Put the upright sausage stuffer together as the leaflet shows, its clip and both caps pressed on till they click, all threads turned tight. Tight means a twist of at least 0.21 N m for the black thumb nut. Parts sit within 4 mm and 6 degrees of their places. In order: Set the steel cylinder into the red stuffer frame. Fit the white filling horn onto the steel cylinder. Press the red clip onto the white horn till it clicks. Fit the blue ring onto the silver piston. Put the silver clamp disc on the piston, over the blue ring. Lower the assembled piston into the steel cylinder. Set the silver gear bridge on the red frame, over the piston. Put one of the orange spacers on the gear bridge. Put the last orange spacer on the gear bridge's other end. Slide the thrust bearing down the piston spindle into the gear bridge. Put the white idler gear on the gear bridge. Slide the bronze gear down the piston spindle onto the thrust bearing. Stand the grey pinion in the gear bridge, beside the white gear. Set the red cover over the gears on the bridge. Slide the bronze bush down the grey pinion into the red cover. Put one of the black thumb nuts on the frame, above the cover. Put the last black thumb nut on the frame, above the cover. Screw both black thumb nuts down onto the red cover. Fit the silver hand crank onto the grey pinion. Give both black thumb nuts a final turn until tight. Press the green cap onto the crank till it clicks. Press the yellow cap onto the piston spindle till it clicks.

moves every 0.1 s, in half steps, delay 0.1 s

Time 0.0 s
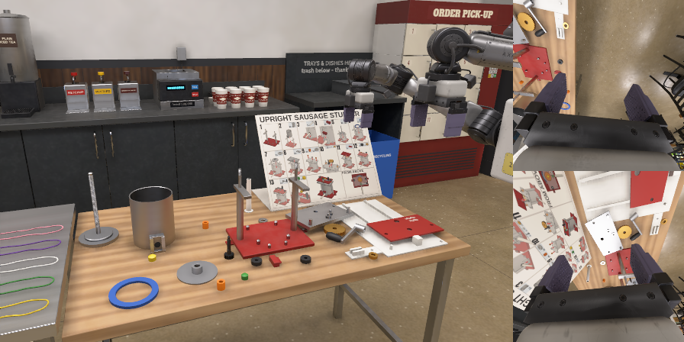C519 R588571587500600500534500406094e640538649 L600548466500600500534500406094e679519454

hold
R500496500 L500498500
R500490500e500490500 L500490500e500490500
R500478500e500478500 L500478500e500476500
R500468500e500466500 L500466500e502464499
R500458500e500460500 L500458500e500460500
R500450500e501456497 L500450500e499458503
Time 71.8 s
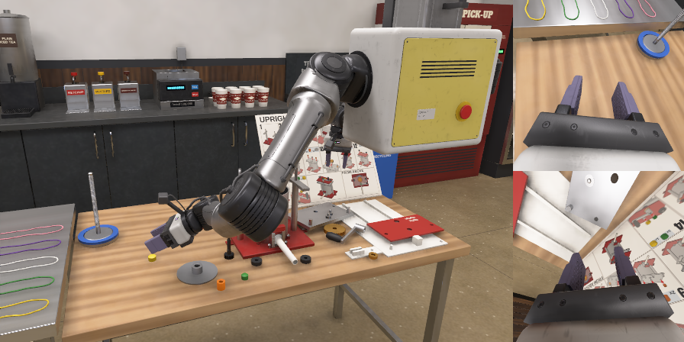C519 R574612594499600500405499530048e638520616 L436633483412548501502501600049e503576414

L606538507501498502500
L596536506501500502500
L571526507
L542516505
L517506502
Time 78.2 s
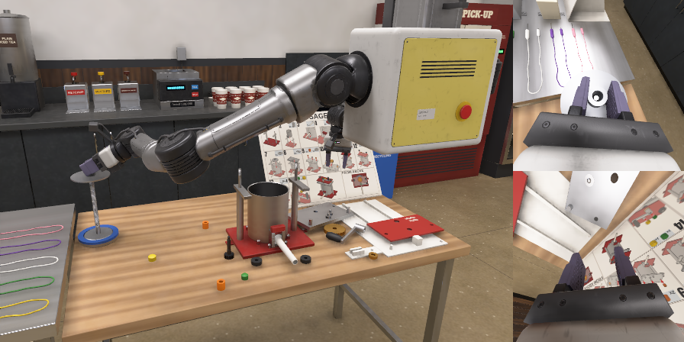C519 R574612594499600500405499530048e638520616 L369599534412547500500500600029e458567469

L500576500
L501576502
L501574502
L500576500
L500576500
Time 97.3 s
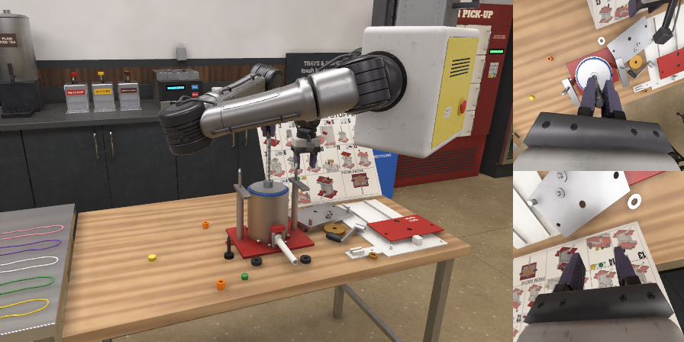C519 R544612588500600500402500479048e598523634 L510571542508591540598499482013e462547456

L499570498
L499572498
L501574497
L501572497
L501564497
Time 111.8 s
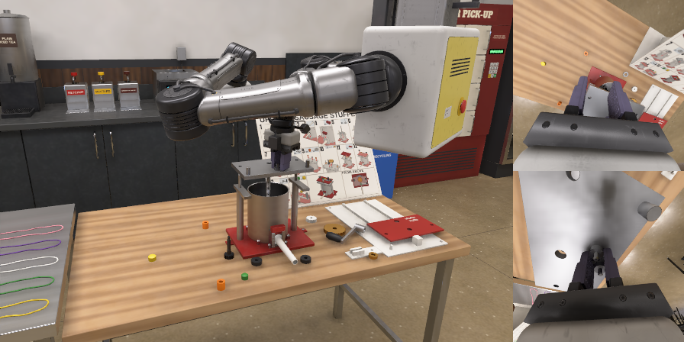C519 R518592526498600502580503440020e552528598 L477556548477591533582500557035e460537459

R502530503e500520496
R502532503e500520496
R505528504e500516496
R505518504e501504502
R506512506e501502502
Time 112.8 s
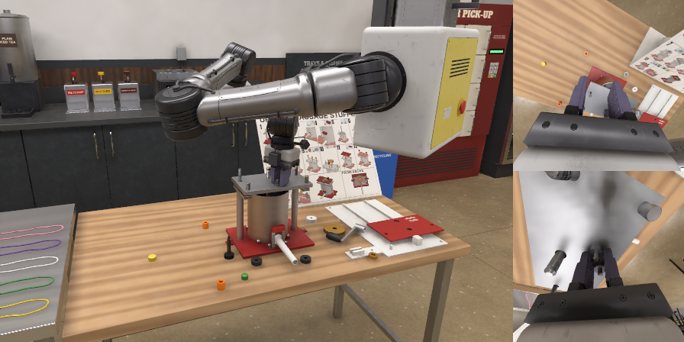C519 R518604526497600501580504440020e552536598 L477556547477591533582500557035e460537459

hold
R509500507
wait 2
R504494502501500502500
R502494503
L502500503
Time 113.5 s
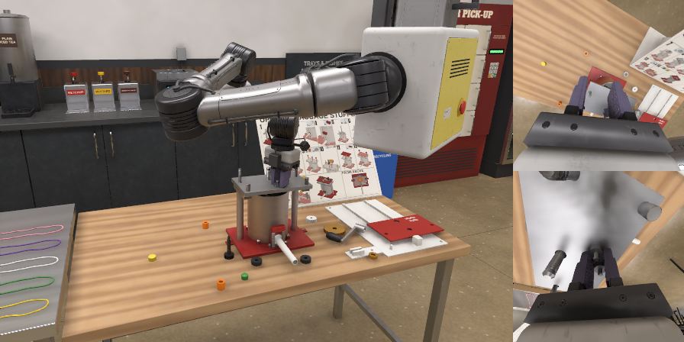C519 R518605526496600501580504440020e552536598 L477556548477591533582500557035e460538459

hold
R500494500
hold
R499494503
hold
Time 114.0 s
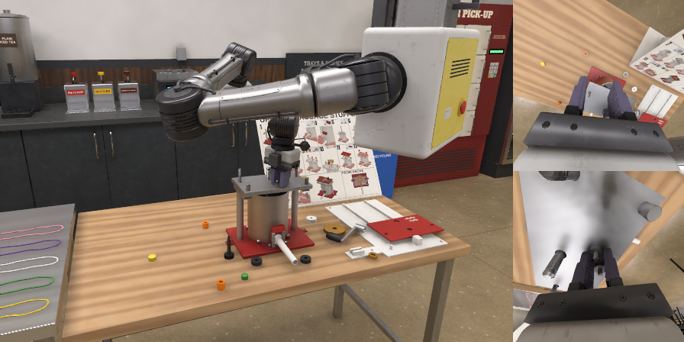C519 R518605526496600501580504440020e552536598 L477556548477591533582500557035e460537459

R499500503500500500510
hold
hold
hold
hold
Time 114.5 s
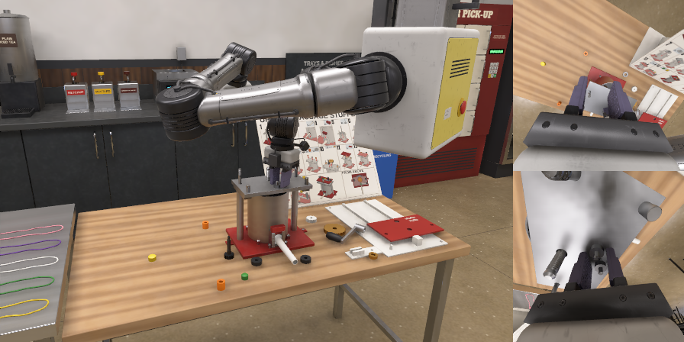C519 R518604527496600501580503440030e552536598 L477556548477591533582500557035e460537459

hold
hold
hold
R503494501501500497500 L496516500499498498503
R505486501 L489534502497494495500
R503468501502500499500 L482566506495488491500
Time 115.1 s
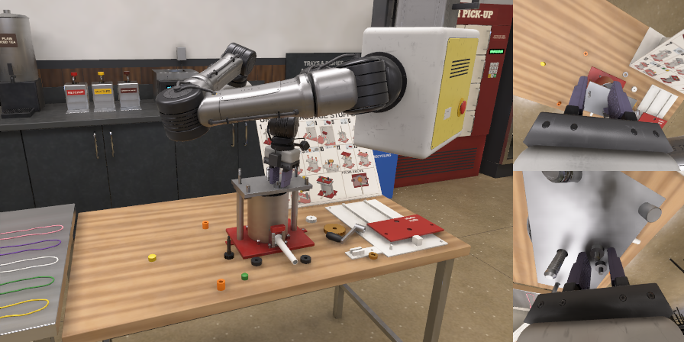C519 R518604527497600501580503440030e552536598 L477557548477592533582500557035e460538459

R497456499502500503500 L478588510495482487500
R495460499 L472606512494480485500
R496474498 L469610511492480486500
R499486498 L468612509490478487500
L469612511490478487500
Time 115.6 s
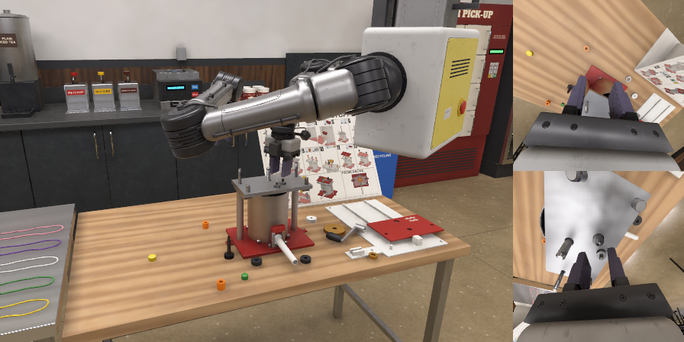C519 R518595526496600502580505440030e552530598 L470583551484596523571494570038e464551460

L470612513490478487500
R500500500 L471612510491478489500
L471610510491478489500
L469610511491478489500
L470610513489478490500
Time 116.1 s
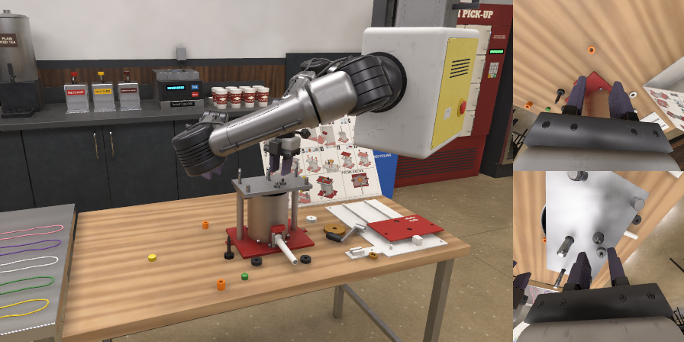C519 R518595526496600502580504440030e552530598 L462613553492599512554494584038e469563467

L474612511489478490500
L481608507490480492500
L488598503490480494500
L494574501492484495500
L499546503495490496500
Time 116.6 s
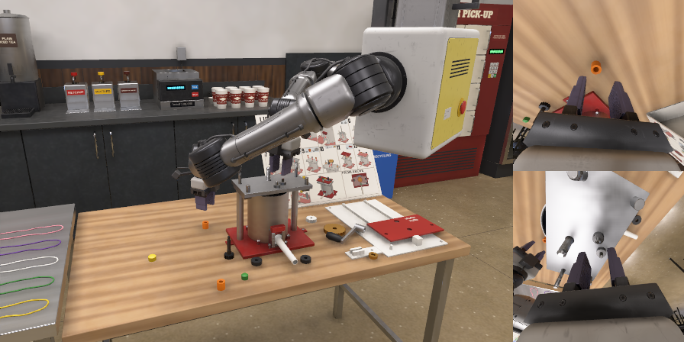C519 R518595526496600502580504440030e552530598 L457640555499600501537499593038e477573479

L500520500
hold
hold
hold
hold
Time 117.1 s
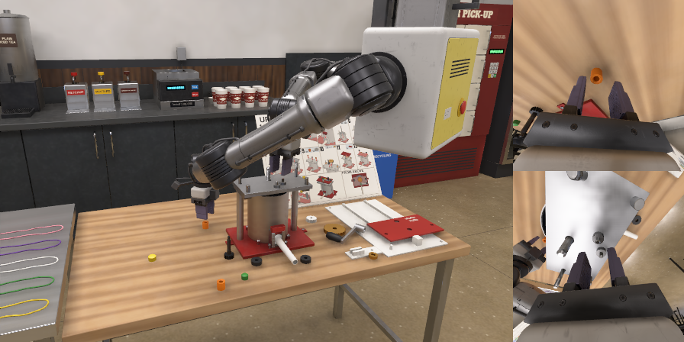C519 R518595526496600502580504440030e552530598 L457644555501600500535500594038e478574480

hold
L500508500
L499516498
L501528497
L500536496499500503500
L501536497
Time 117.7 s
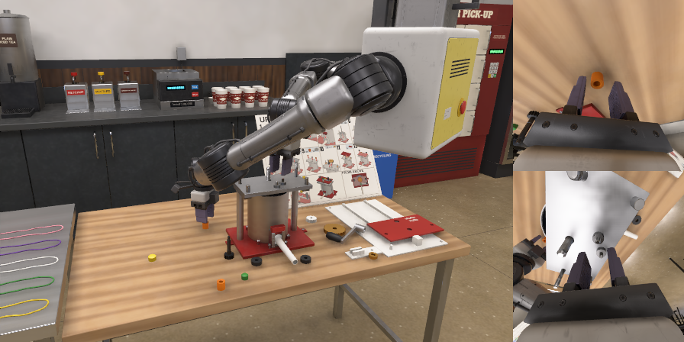C519 R518595526496600502580504440030e552530598 L457649555500600500535500594038e479575481

L501530497500500500490
L500518500
L498510501
hold
hold
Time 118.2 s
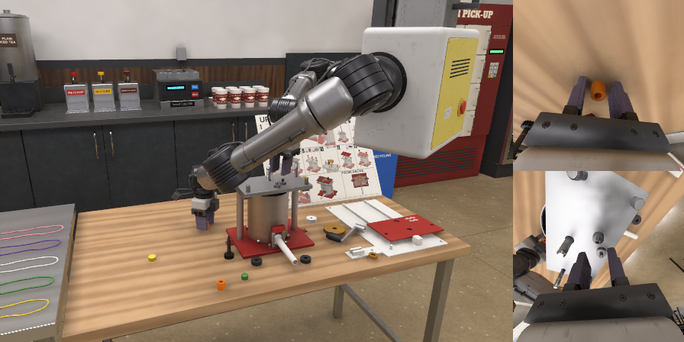C519 R518595526496600502580505440030e552530598 L456654554500600500535500594033e482577483

hold
L500500500500500500481
hold
hold
hold
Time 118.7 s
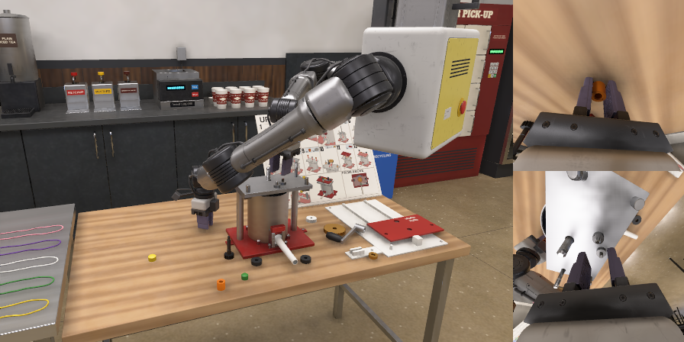C519 R518595526496600502580504440030e552530598 L457654554500600500535500594021e482577483

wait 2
R500486507 L500494500
R501470518 L500486500
R503452545 L501470502
R507444570 L505452501500502500500
R512454595499500498500 L519432509500510500500
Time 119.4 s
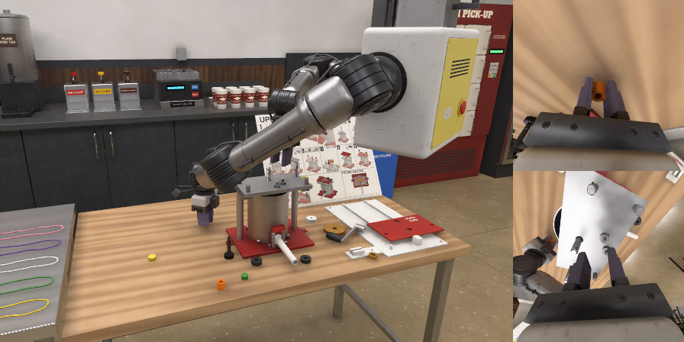C519 R518588533496600502580505440030e554526602 L457650554500600500535500594021e481576482

R513472608e570472572 L537420515500516500500e486486492
R516488618 L553412520500524500500e474466492
R517496620501500497500 L564410525499528498500
R517502620500500496500 L565406524499532498500
R516504618 L571406526499532498500
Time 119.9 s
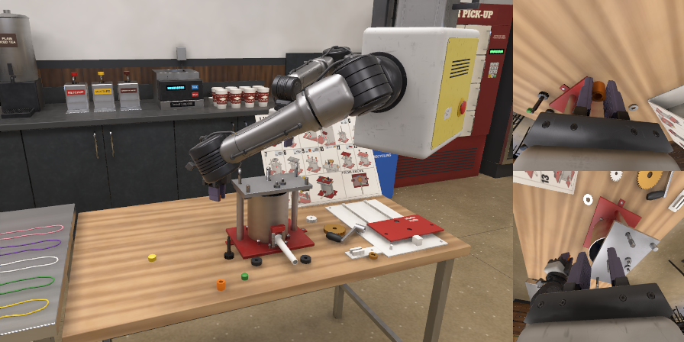C519 R522583565498600501580502440030e578520624 L470625560499600500554500584021e474567479

R517510620499502498500 L576408523499534498500
R515512621e575500537 L578410522499534498500e496480516
R515512616499500498500e568498529 L578412519499534498500e495468531
R514512606e558500524 L578412519498534501500e496474521
R510510580 L579414516498536501500e499462542
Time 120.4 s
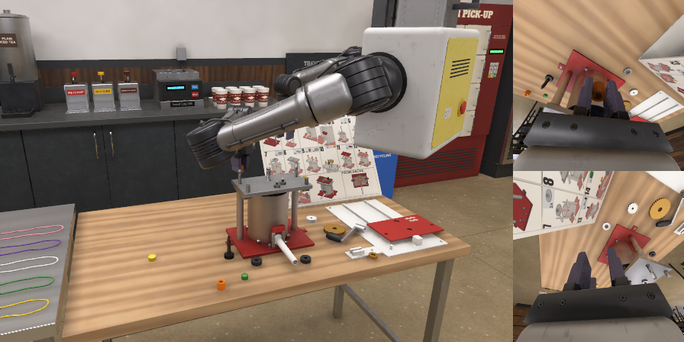C519 R526585596499600500580501440030e597521633 L490602565499600501577500564021e472560485

R508508553502500499500 L585418510497536499500
R503504524 L589430494499536498500
L591446474499536498500e494460522
R499500498 L595470453499534498500e493468511
L594486440499532498500e495482503
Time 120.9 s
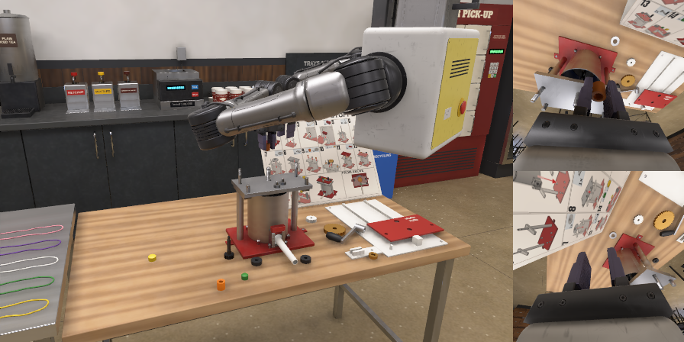C519 R527587603500600500580501440030e600521634 L511586563499600500592501539021e472552492

L591502435499528498500e498486504
L581508436499524498500e498486504
R500500500 L559508451497518499500e504502507
L537506469499512498500e505506504
L518504487e505504504
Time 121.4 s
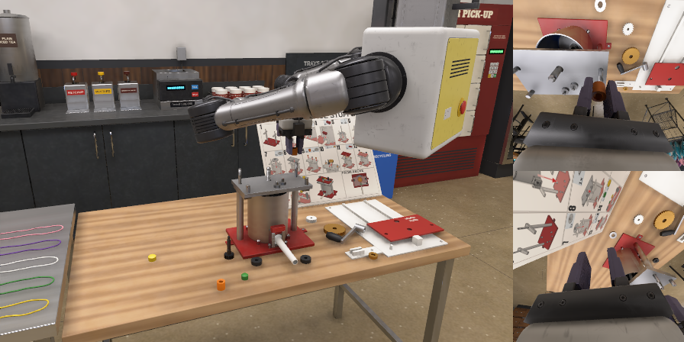C519 R527586603499600500580501440030e600521634 L532586548500600500599500517021e471549493

hold
hold
hold
L500506500
L499514498
L499522498498500501500
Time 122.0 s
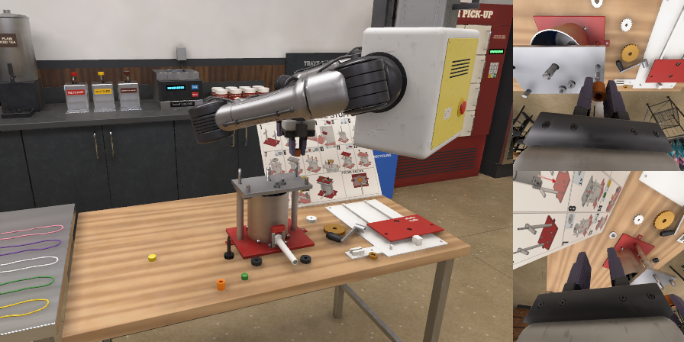C519 R527586603499600500580501440030e600521634 L532587547500600500599500517021e471550493

L499526498
L499528498
L499530498
L500538500
L500546500
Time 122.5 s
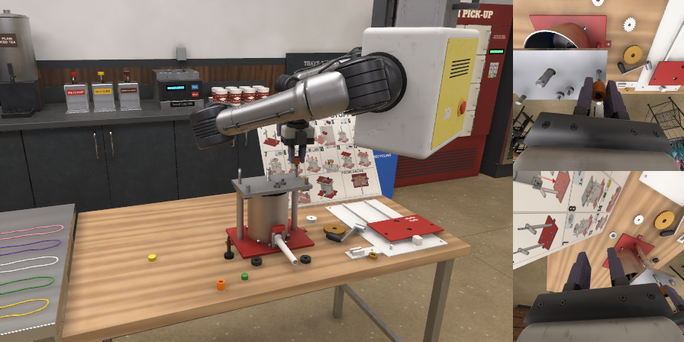C519 R527586603499600500580501440030e600521634 L532595547500600499599500517021e472554492

L500542500
L500536500
L500524500
L500514500
hold
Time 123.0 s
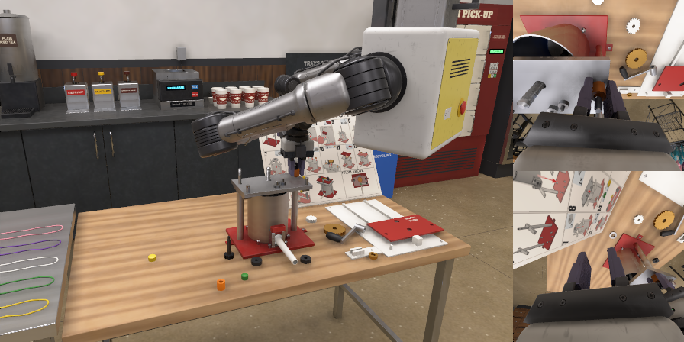C519 R527586603499600500580501440030e600521634 L532604547500600499599500517021e473558490

hold
L500502500500500500510
L500502500500500500508
hold
hold
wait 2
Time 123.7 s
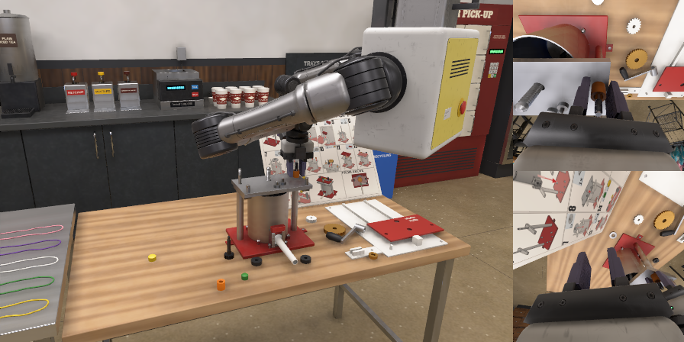C519 R527586603499600500580501440030e600521634 L532604547500600499599500517031e473558490

hold
hold
L500486500
L500472500
L500454500
L500442500
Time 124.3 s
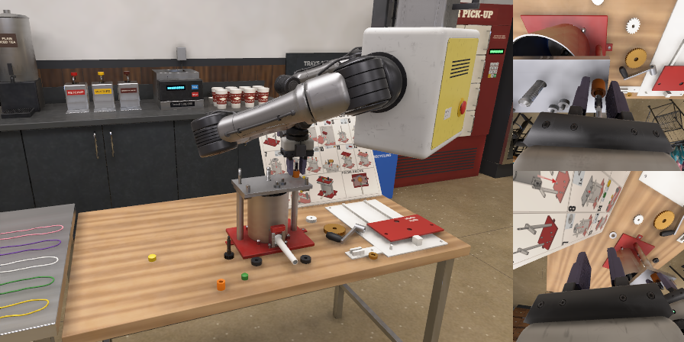C519 R527586603499600500580501440030e600521634 L532602547500600499599500517029e473557490

L494440494500498500500
L486450480498494501509
L471464459498488501500
L456474438500482500500
L441486419500476500500
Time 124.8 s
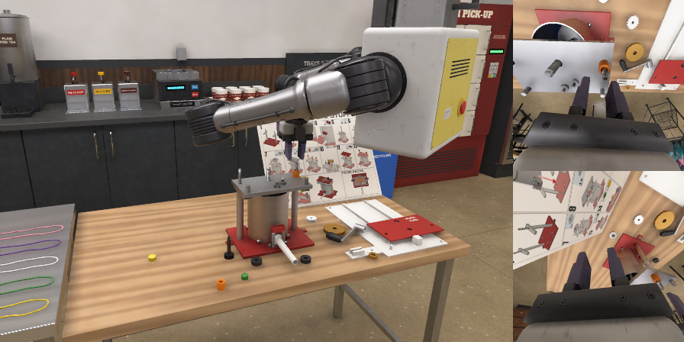C519 R527586603499600500580501440030e600521634 L528588541499600499597501523032e467549483

L432496408500470500500
L428510401500468500500
L428524398500466500500
L429538403500466500500
L431546406500466500500
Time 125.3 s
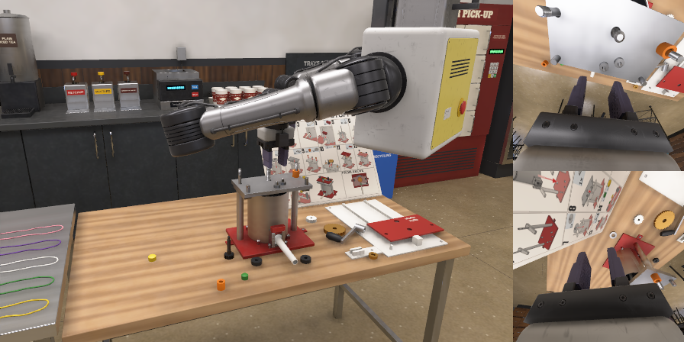C519 R527586603499600500580501440030e600521634 L512589518500600500589500546038e462547454

L436554415498466501500
L440562422498468501500
L447572429500470500500
L451582433500470500500
L455592436500470500500
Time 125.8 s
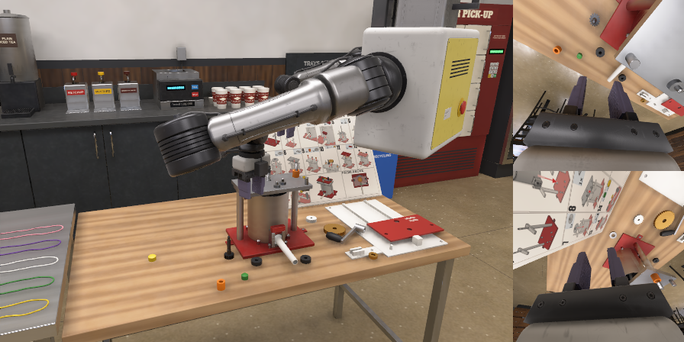C519 R527586603499600500580501440030e600521634 L495604497500600500571500570038e469546420

L455598436500470500500
L454600434501470502500
L456598433501470502500
L458594437501470502500
L461586442500474500500
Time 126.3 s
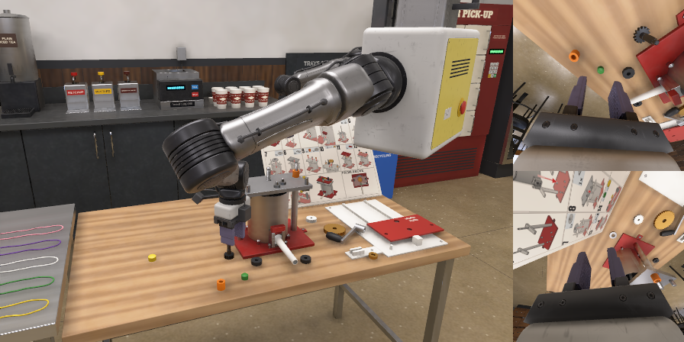C519 R527586603499600500580501440030e600521634 L483629479500600500549500587038e476547407

L470564457500480500500
L479540473500488500500
L491518489501494502500
hold
hold
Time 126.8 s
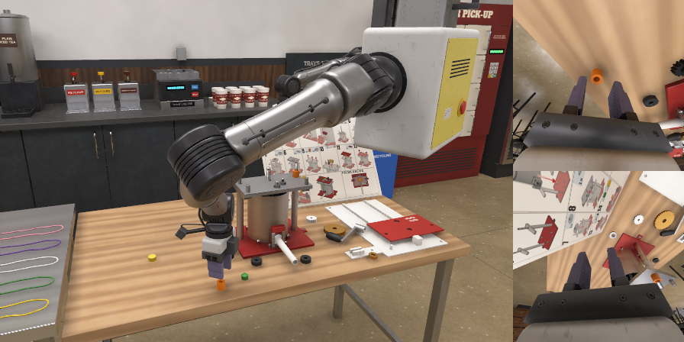C519 R527586603499600500580501440030e600521634 L477644469500600500535500594038e479549404

hold
hold
hold
L499508498
L501518497
L502530496499500498500
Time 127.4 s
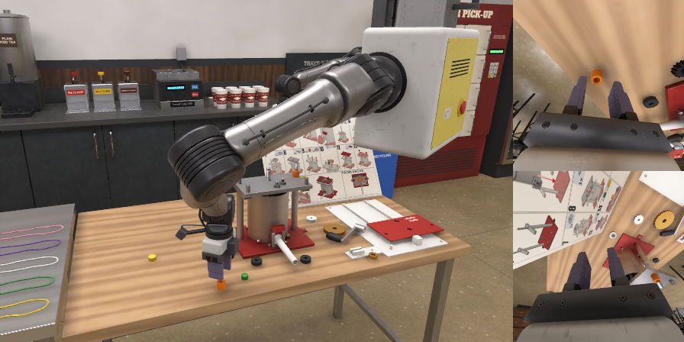C519 R527586603499600500580501440030e600521634 L477645469499600500535500594038e479549404

L502538496
L502536496
L501528497500500500491
L502520499
L500512500
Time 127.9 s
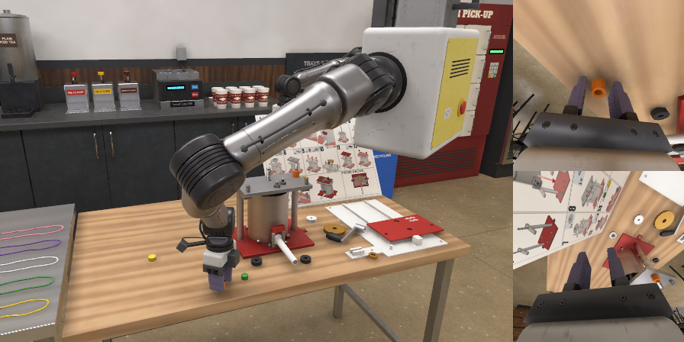C519 R527586603499600500580501440030e600521634 L477654468500600500535500594037e479553407

hold
hold
L500500500500500500481
hold
hold
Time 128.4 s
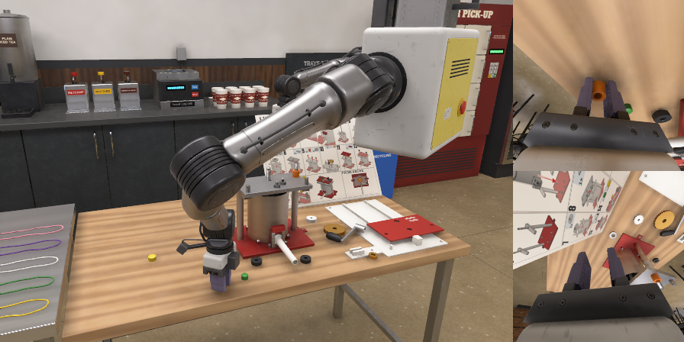C519 R527586603499600500580501440030e600521634 L477655468500600500535500594020e479554407

hold
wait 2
L500494500
L500486500
L499466503500502500500
L500444507500504500500
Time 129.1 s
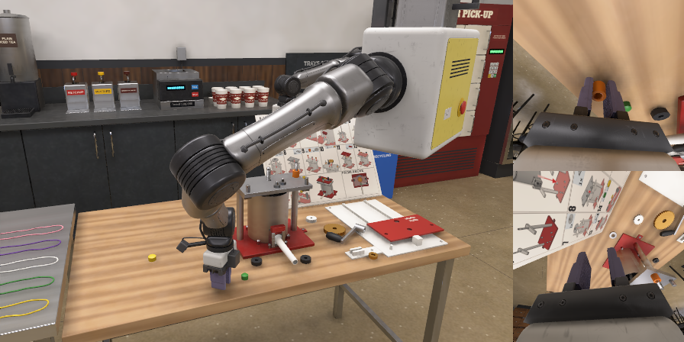C519 R527586603499600500580501440030e600521634 L477651469500600500535500594020e479552406

L502422522500508500500
L503406537500514500500
L505396553500520500500
L505390560500522500500e482474517
L505388564500524500500e478474525
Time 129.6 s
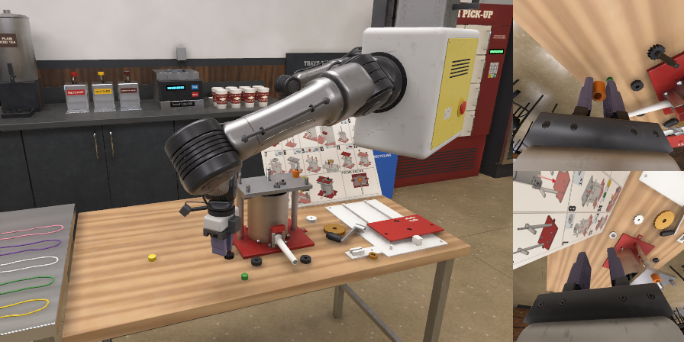C519 R527586603499600500580501440030e600521634 L478629477500600500546500589020e477546404

L506388566500524500500
L509392567499526498500
L513394569499528498500
L519402579500530500500
L522414589500532500500
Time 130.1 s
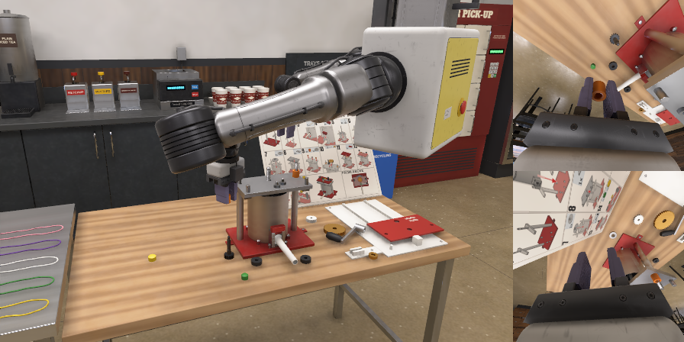C519 R527586603499600500580501440030e600521634 L480601494500600500565500576020e471541413

L524430604499532498500
L523446610499530498500
L522468612500528500500
L518486605500526500500e484504619
L514498580500518500500
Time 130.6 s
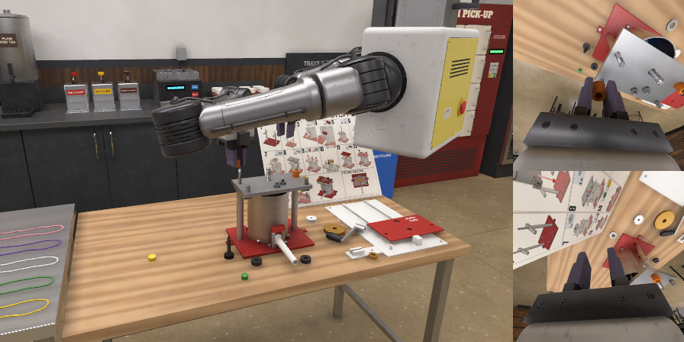C519 R527586603500600501580501440030e600521634 L486586522500600499583500555020e462542441

L509502550503510501500
L503504521503506501500
hold
L500500500500500500500
hold
hold
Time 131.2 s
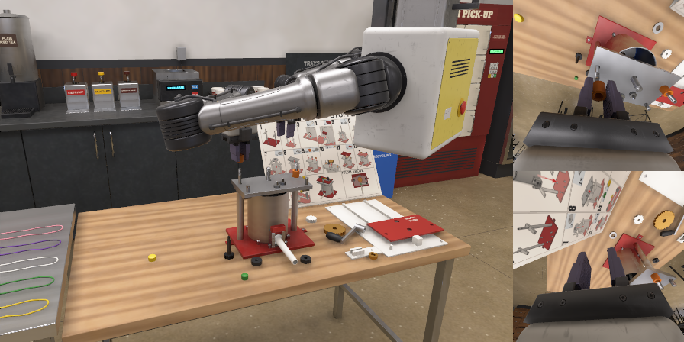C519 R527586603499600500580501440030e600521634 L487587531500600500587500549020e461543454

L499506498
L500514496
L500522496499500498500
L500526496
L499528498
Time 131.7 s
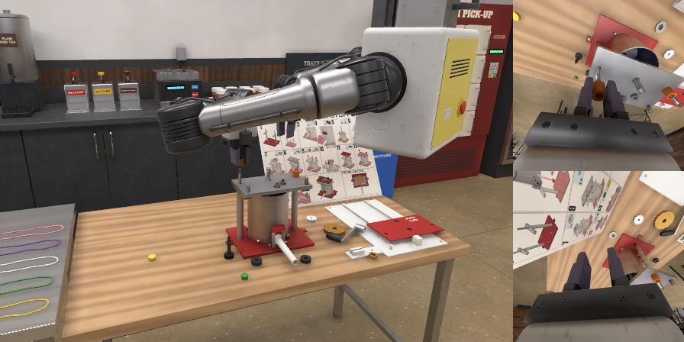C519 R527586603499600500580501440030e600521634 L487590530501600499587500549020e461544453

L499530498
L502538499
L500544500
L500544500
L500536500
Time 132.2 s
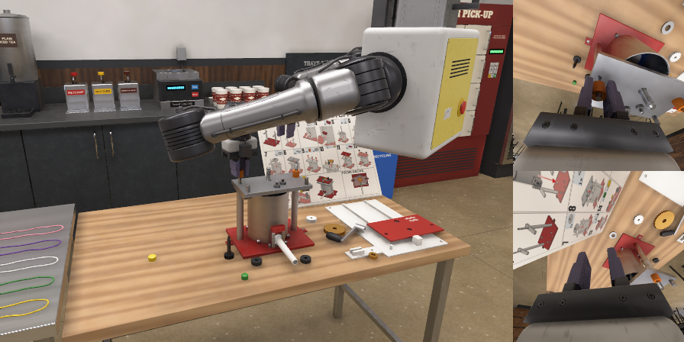C519 R527586603499600500580501440030e600521634 L487601530501600499587500549020e463549452

L500524500
L500514500
hold
hold
L500500500500500500510
L500500500500500500509
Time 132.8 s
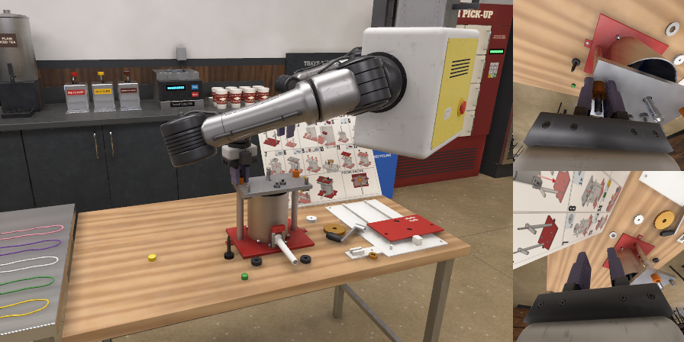C519 R527586603499600500580501440030e600521634 L487604530500600500587500549020e463551452

hold
hold
hold
hold
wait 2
R499514494500498500518 L500488500
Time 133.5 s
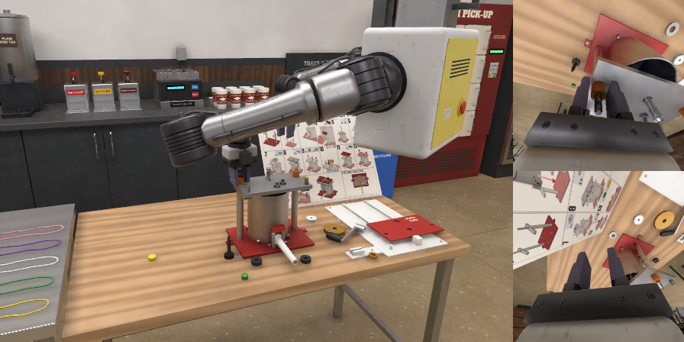C519 R527586603499600500580501440030e600521634 L487604530500600500587500549029e463551452

R496530486500496500500 L500470500
R493558472500494500500 L499446498
R490580459500492500500 L499432498
R490594452500488500500 L500440500
R488598452500488500500e456554477 L502458499
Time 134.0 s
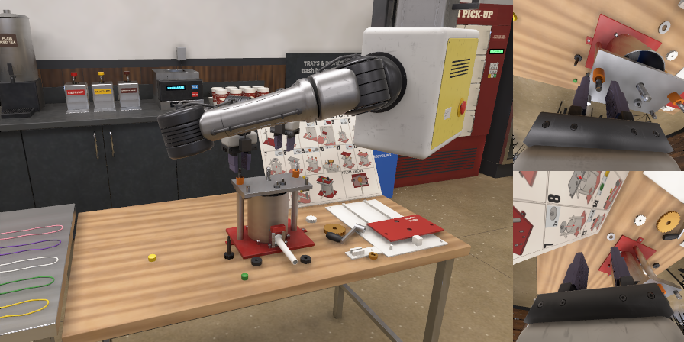C519 R526600596500600500583500444043e596528633 L487592530500600500587500549029e462547452

R489600451500488500500e457554474 L503480501
R489598451498488501500e459558471
R490598452498488501500e466562469
R490598455500488500500e463562464 L500500500500498500500
R490598459500488500500e466562462
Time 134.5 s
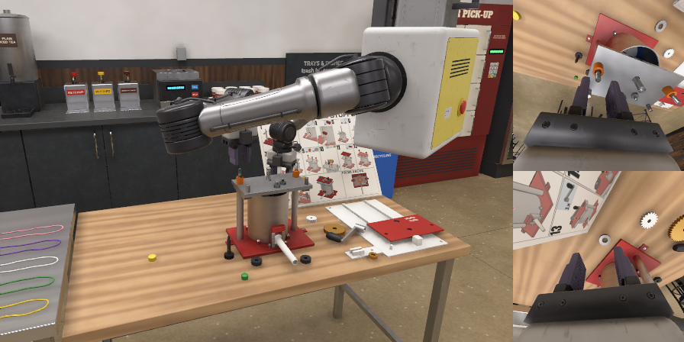C519 R523629582500600500589500455048e583546624 L488589530500600500587500549029e461544453

R491592466500488500500
R497570479500490500500
R498544489500492500500
R499520498
R500508500
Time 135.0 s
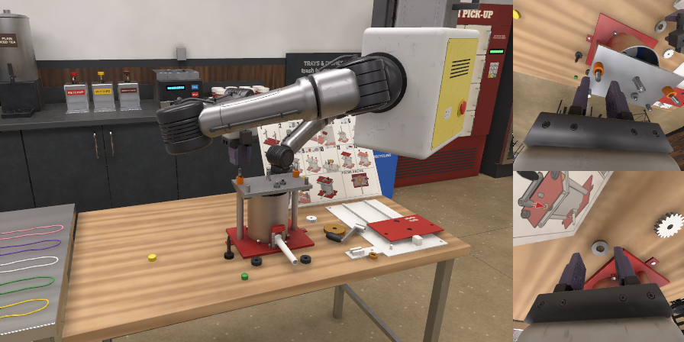C519 R521645577501600500592499462048e579556617 L488589530500600500587500550029e461544453

hold
hold
R500506500
R500516500
R501528497501500502500
